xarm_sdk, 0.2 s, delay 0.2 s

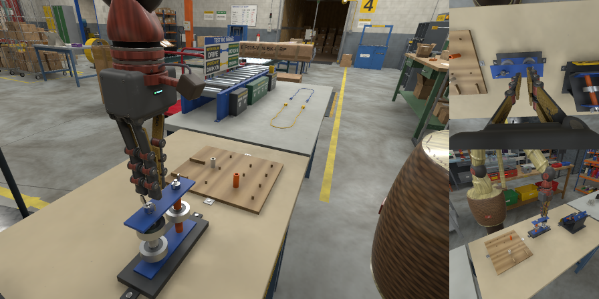R 456 461 168, 1 0 -100, -35 94 0, 13. Base. Camera 145 611 396, 63 -63 -45, -70 -72 3
arm.set_servo_cartesian([455.9, 460.8, 168.0, -180.0, 0.6, -159.6])
arm.set_gripper_position(84)
base.move(0.0, 0.0, 0.0)

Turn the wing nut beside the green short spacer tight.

arm.set_servo_cartesian([449.8, 446.1, 153.9, -179.9, 0.5, -159.6])
arm.set_gripper_position(3)
base.move(-0.1, 0.1, 0.0)
